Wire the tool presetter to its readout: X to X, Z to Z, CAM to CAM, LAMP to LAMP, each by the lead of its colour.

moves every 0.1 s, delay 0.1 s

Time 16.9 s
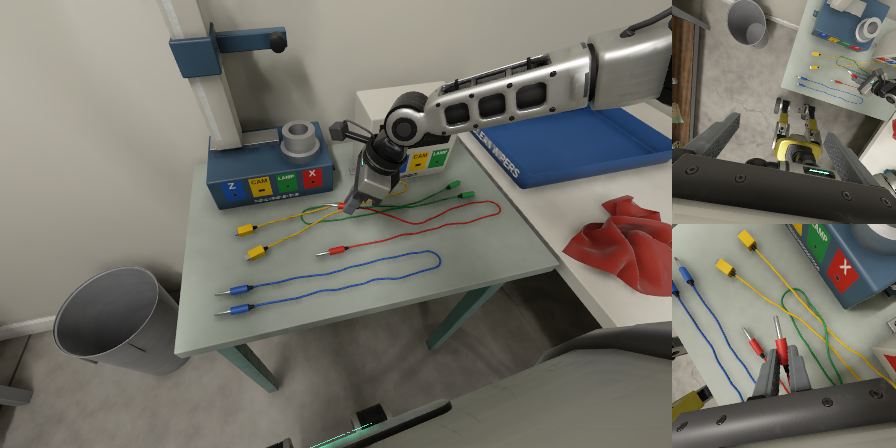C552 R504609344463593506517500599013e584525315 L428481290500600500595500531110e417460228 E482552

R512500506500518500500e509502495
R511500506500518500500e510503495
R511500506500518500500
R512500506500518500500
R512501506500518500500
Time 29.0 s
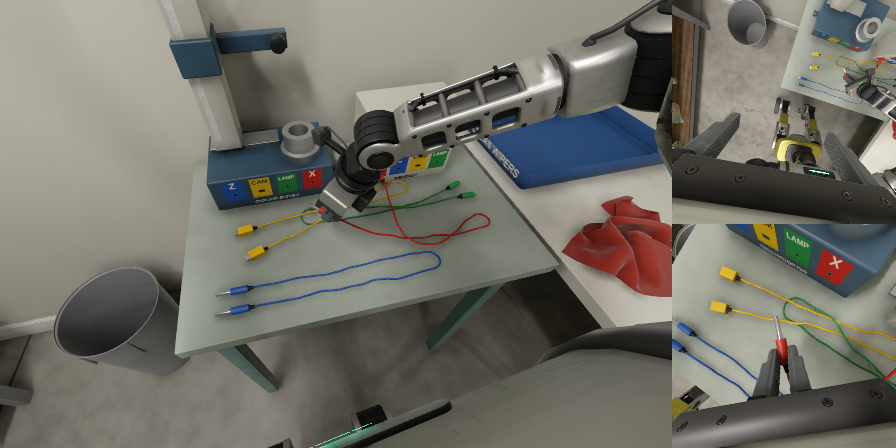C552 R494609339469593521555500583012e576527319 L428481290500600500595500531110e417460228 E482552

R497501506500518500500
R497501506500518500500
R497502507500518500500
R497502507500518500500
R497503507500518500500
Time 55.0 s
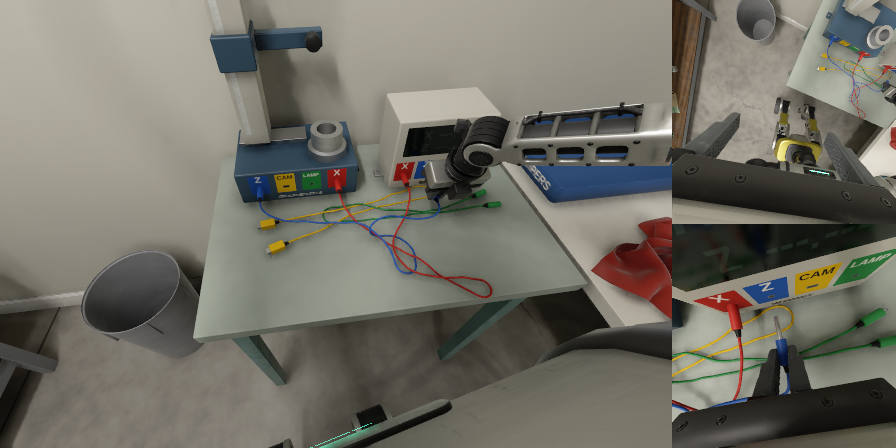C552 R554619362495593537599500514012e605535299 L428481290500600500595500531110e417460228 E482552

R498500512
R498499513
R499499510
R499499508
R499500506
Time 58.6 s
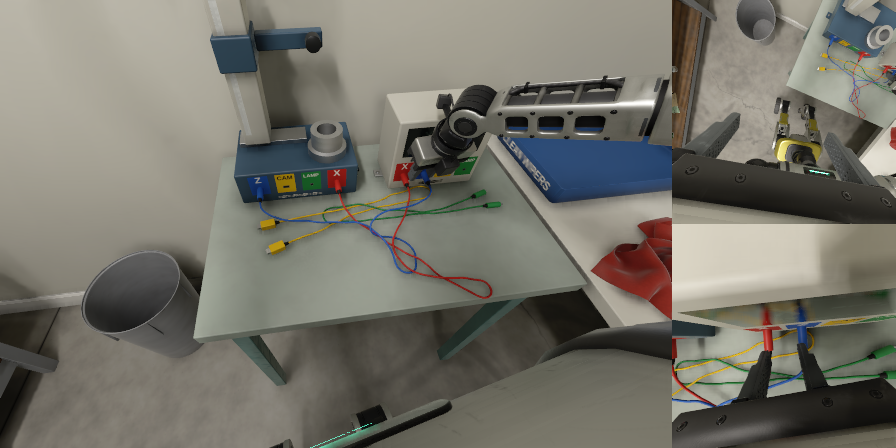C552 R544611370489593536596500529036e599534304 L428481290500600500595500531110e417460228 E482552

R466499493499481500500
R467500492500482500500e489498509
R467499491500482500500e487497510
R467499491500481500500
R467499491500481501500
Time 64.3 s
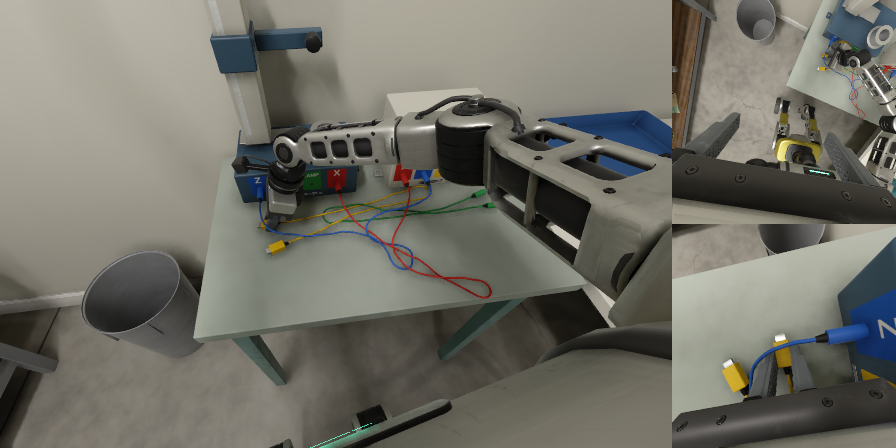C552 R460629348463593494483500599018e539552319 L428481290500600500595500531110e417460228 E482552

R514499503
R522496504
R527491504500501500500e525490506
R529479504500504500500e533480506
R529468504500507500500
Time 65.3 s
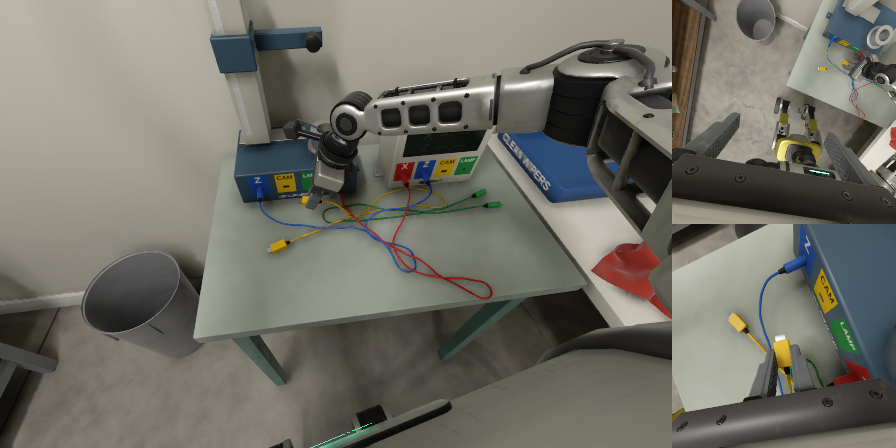C552 R486612351462593503508500600018e569538320 L428481290500600500595500531110e417460228 E482552

R534494503499517500500
R533497503500518500500
R533499503500518500500
R533500503500518499500
R533500503500518499500
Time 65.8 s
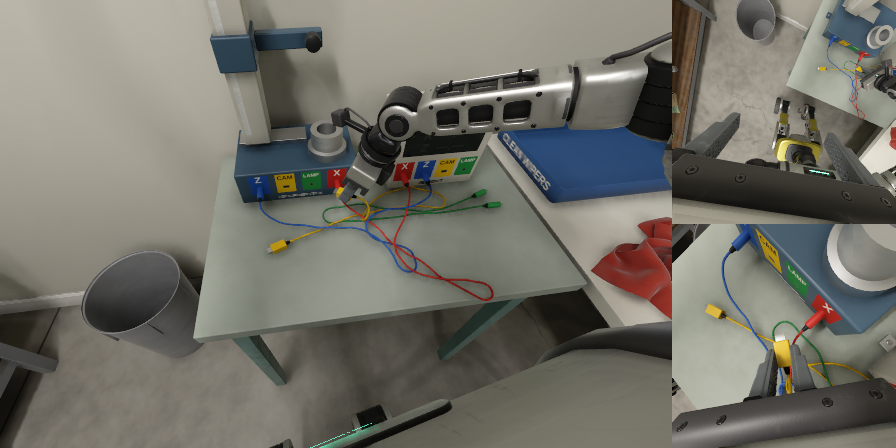C552 R505609353465592515541500591018e585534314 L428481290500600500595500531110e417460228 E482552

R533500503500518500500
R534500503500517500500
R534500503500517500500
R534500503500518500500e519496485
R535501503500518500500e517497485
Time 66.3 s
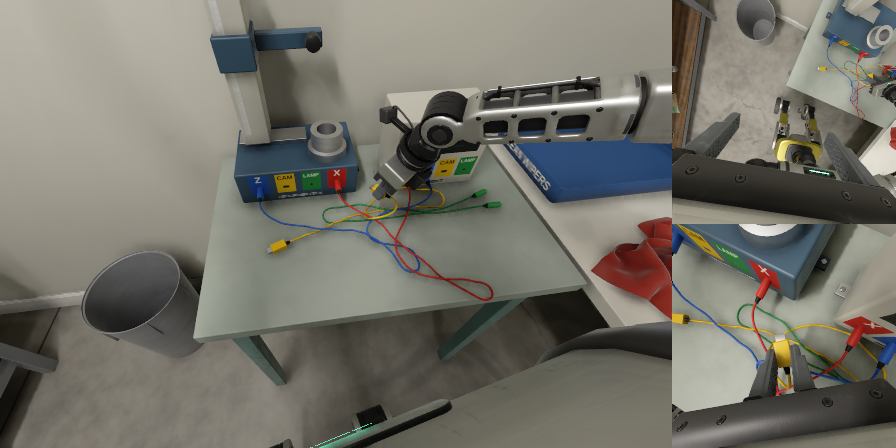C552 R523609355473593526568500573018e597533306 L428481290500600500595500531110e417460228 E482552

R537502503500518499500e517499484
R540502502499518499500e518499482
R541503502499518500500e518497481
R542503502500517500500
R543503503500517500500
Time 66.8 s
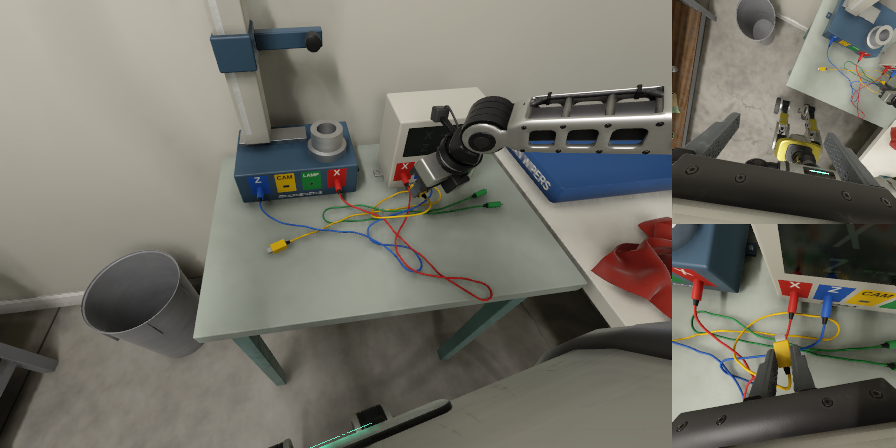C552 R544610356483593533589500545018e607532297 L428481290500600500595500531110e417460228 E482552

R544505504500518500500
R541508505500517499500
R530515509500513499500
R517520514500508500500
R506517515
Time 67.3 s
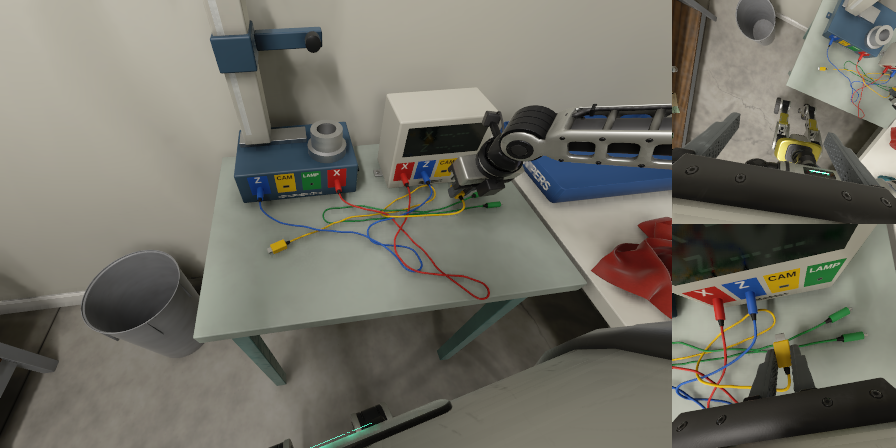C552 R565614359494593537599500516018e612532290 L428481290500600500595500531110e417460228 E482552

R500510513
R499503508
hold
hold
hold
R499500508
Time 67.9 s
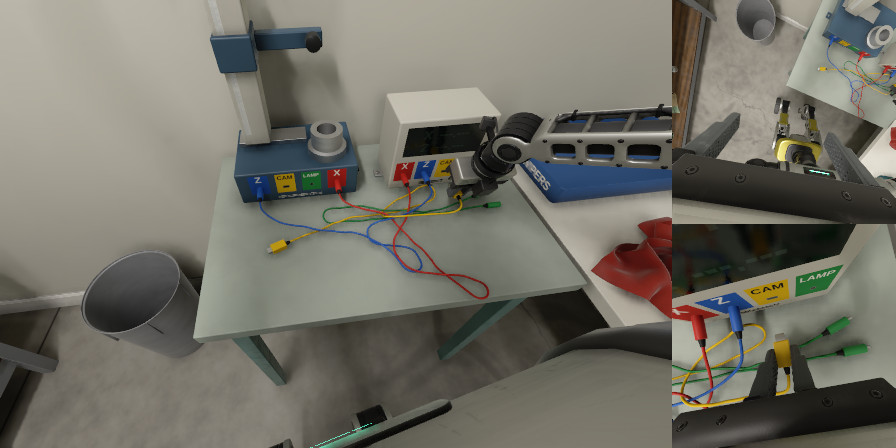C552 R567619364495593537599500514018e609534294 L428481290500600500595500531110e417460228 E482552

R498500515
R497500519
R497500519
R498500516
R499500512
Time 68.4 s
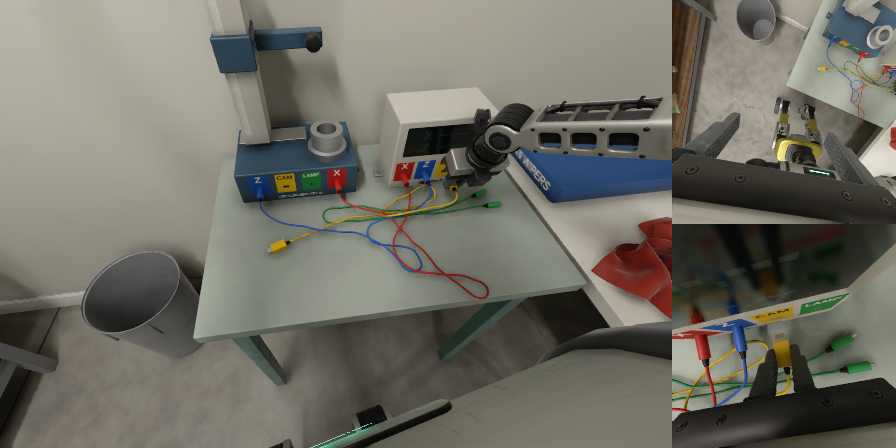C552 R566619371495593537599500514018e605535298 L428481290500600500595500531110e417460228 E482552

R499500508
R499499505
R499499504e497497503
R499500505
R499499507502500500500
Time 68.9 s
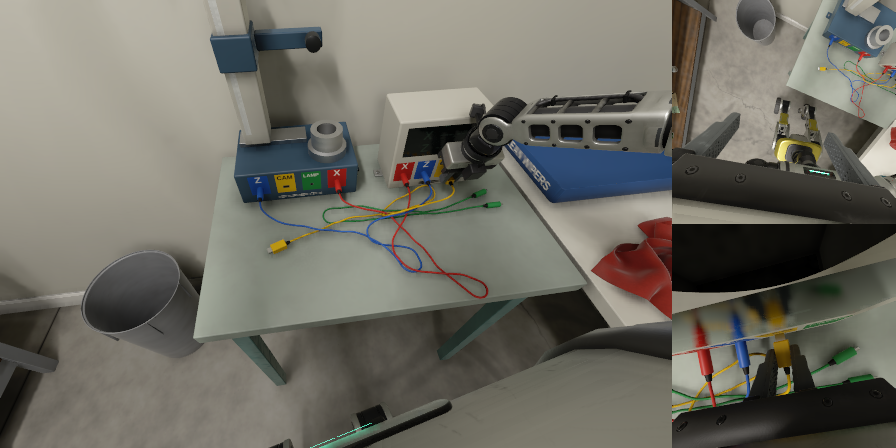C552 R565619376495593536599500514018e602535301 L428481290500600500595500531110e417460228 E482552

R499499509
R498499511
R498498513503500501500
R498498512
R498497514504500501500
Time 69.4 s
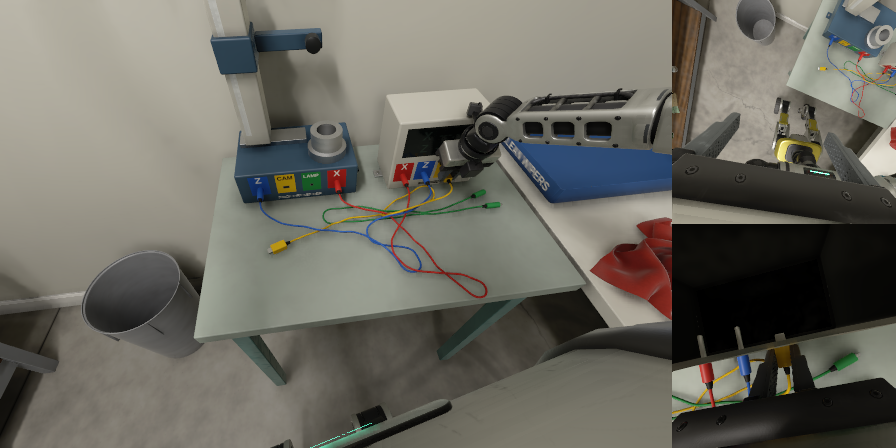C552 R565620378495593537599500514018e601536303 L428482290500600500595500531110e417460228 E482552

hold
R498497513
R499498508503500500500
R500499503501500500500
R500499500
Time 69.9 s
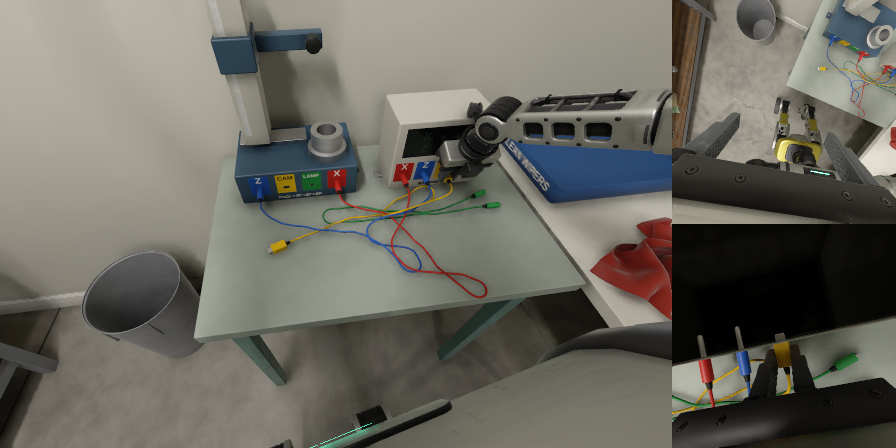C552 R565620378495593537599500514018e601536303 L428482290500600500595500531110e417460228 E482552

R500499499500500500500
hold
hold
R500500499500500500517
hold
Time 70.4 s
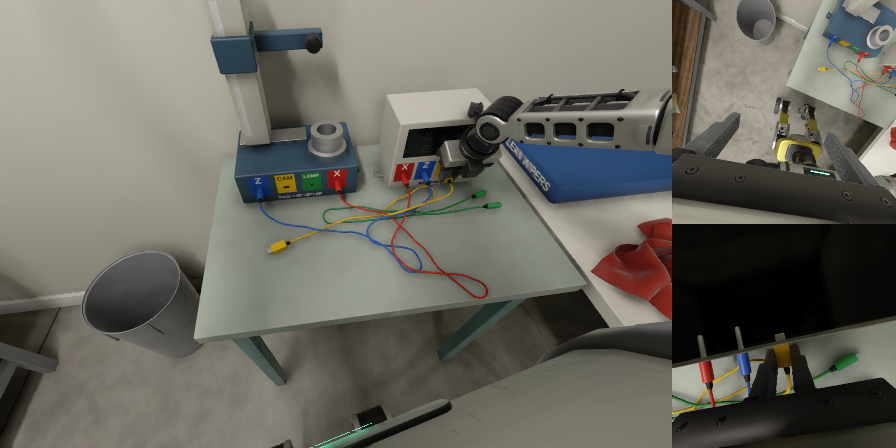C553 R565620378495593537599500514019e601536302 L428482290500600500595500531110e417460228 E482552

R500500499
hold
R500499499
R500492497
R498484493500498500500
R490482489500493500500
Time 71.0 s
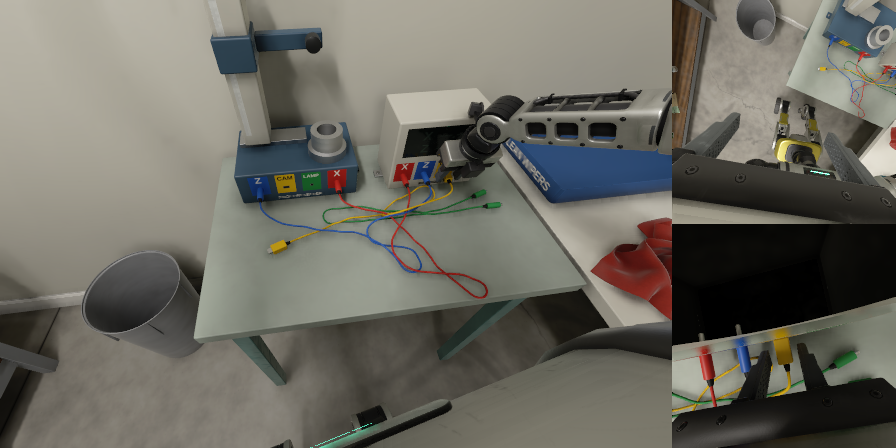C552 R565618377495593537599500514035e602535302 L428482290500600500595500531110e417460228 E482552

R481484487500489500500
R475490487500485500500
R471495487500483500500
R469498488500482501500e496497505
R469499488500482501500
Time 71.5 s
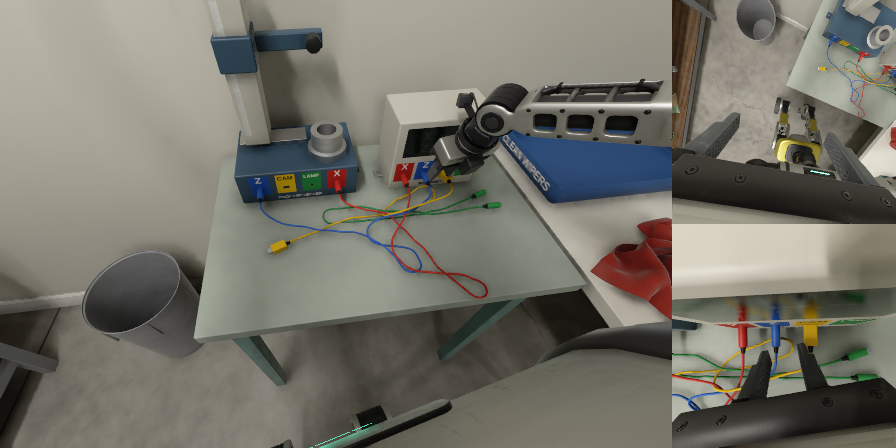C552 R555611370487593535594499535035e604533299 L428482290500600500595500531110e417460228 E482552

R470499488500482500500
R470499488500482500500
R469499488500482500500
R469500488500482500500
R470500488500482500500
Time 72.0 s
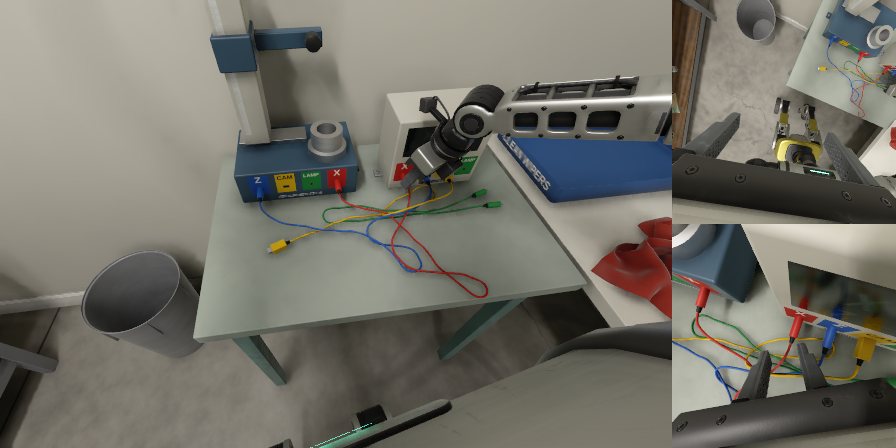C552 R538610364476593529576500564035e601533303 L428481290500600500595500531110e417460228 E482552

R470500488499483500500
R470500488500483500500e487497511
R470500488500482500500e486498511
R471499487500482500500
R471500487500482500500
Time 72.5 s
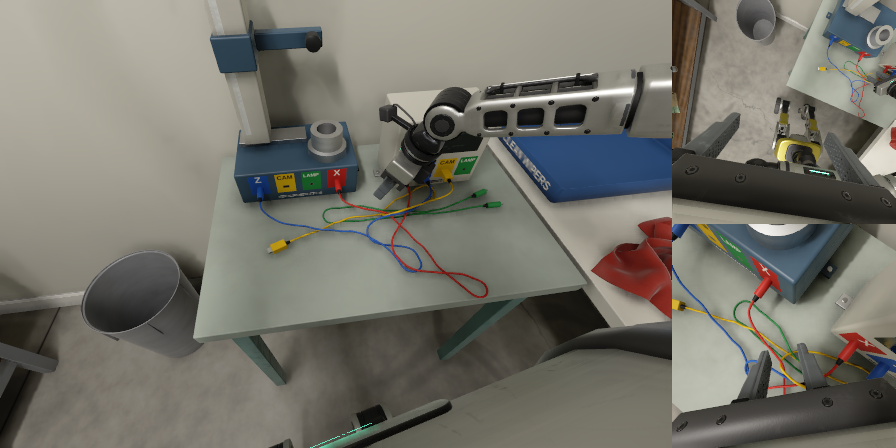C552 R521610357468593519551500586035e594533309 L428481290500600500595500531110e417460228 E482552

R471500487500482500500
R471500488500482500500
R471500488500483500500
R470501487499483500500
R471501487499482500500e477502511
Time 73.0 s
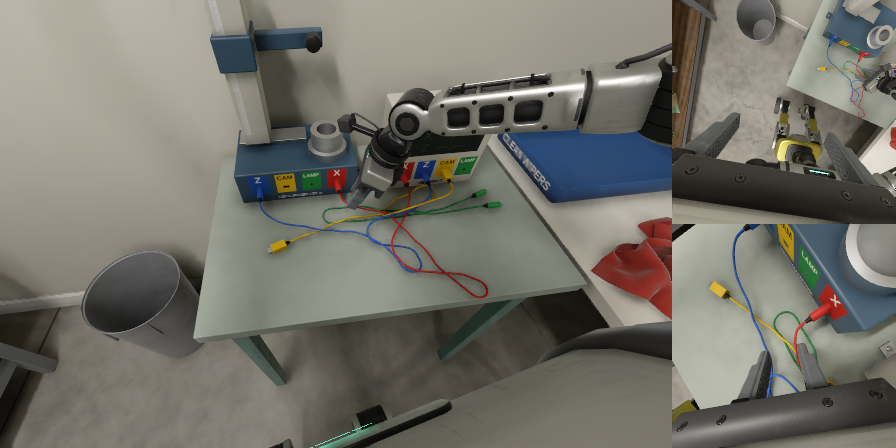C552 R505610350464593508519499598035e585535314 L428481290500600500595500531110e417460228 E482552

R471501487500482500500e477501510
R471502488501482501500e477503509
R471503487500482501500
R472503487500483500500
R472503488500483500500
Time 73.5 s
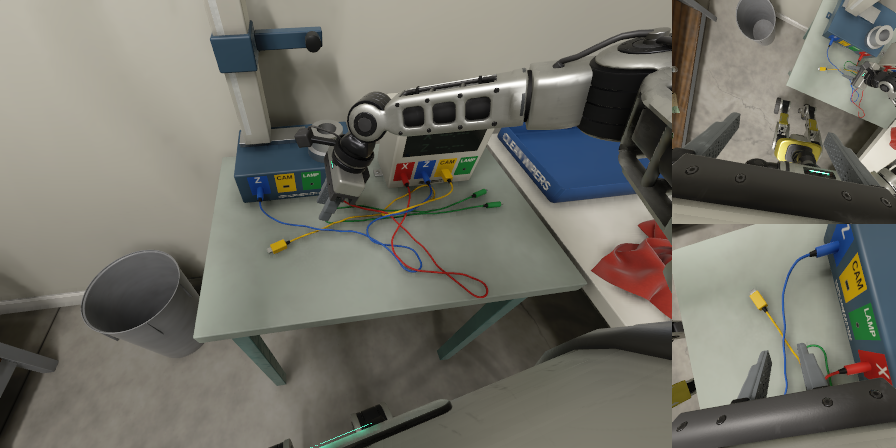C552 R489611343463593494485500599035e572537319 L428481290500600500595500531110e417460228 E482552

R472504488500482500500
R473503488500483500500
R479502490500487500500
R485501493500491500500
R492501497500495500500
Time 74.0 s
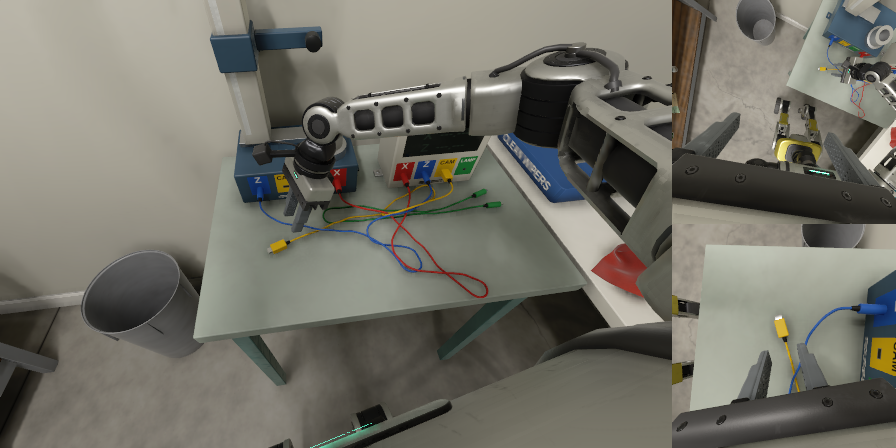C552 R475613337466593483455500590035e558541322 L428481290500600500595500531110e417460228 E482552

hold
hold
hold
hold
R497510498500500500494e495502500
R494520497
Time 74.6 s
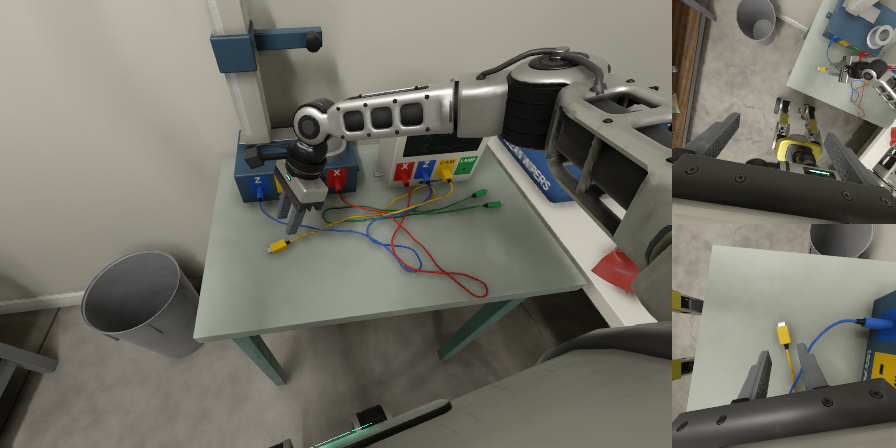C552 R473613336467593482451500587035e556541322 L428481290500600500595500531110e417460228 E482552

R491526495
R491527495
R492523496
R494517497
R496510497
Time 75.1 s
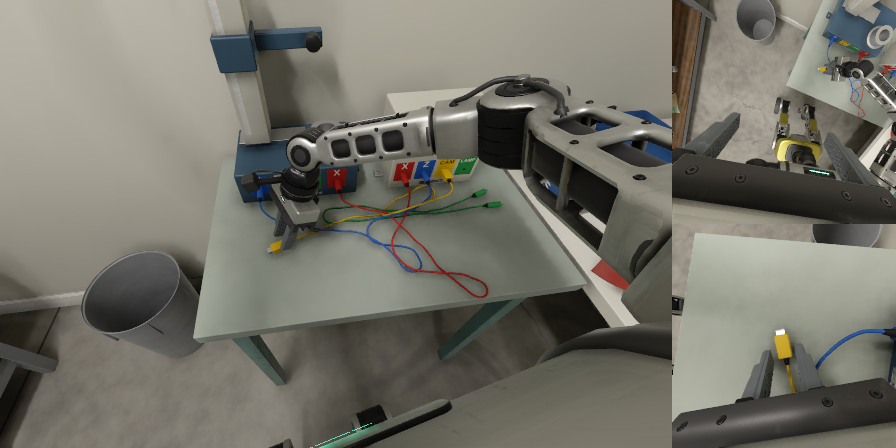C552 R469626334467593481451500587029e550548321 L428481290500600500595500531110e417460228 E482552

R498506499
hold
R500501500
R500501500500500500471
hold
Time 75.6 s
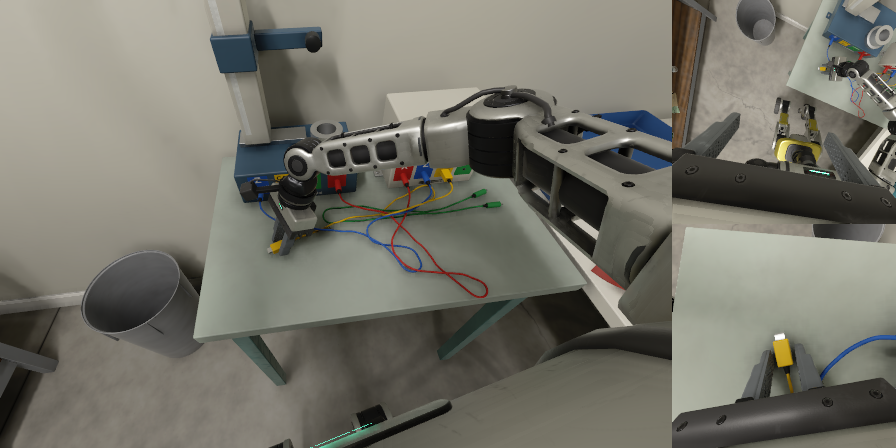C552 R468629333467593482451500587029e548550320 L428481290500600500595500531110e417460228 E482552

hold
R500501499
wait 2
R500494499
R500487499500501500500
R500478501500504500500e506484504
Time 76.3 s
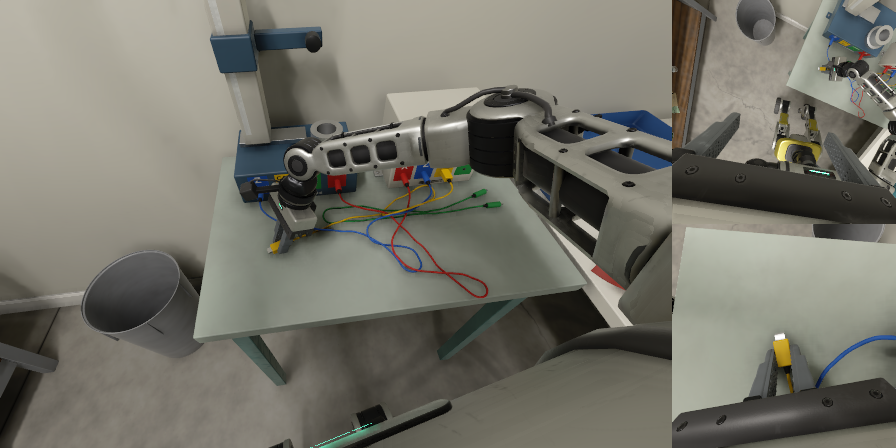C552 R468628333467593482451500587018e548549320 L428481290500600500595500531110e417460228 E482552

R500474502500507500500e509481504
R500474503500512500500e509481504
R500477503500517500500
R500480504500519500500
R500484504500518500500
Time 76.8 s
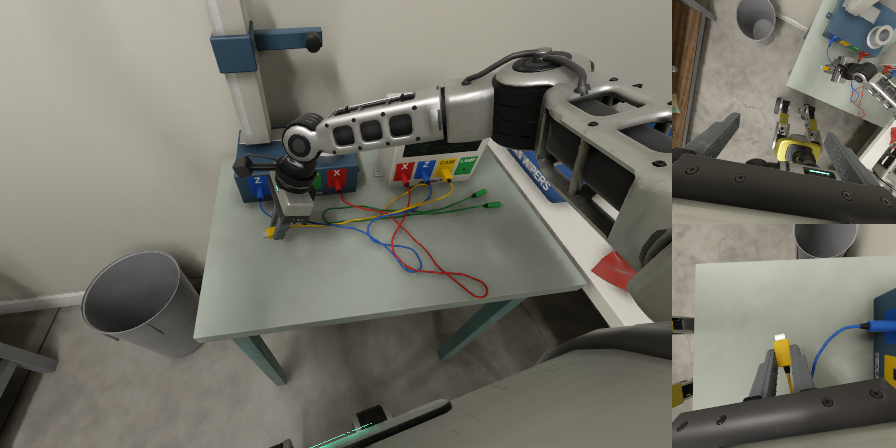C552 R468615334465593488468500595018e553540322 L428481290500600500595500531110e417460228 E482552

R500488504500518500500
R500491504500518500500
R501495504500519500500
R501498504500519500500
R501499504500518500500e498492501
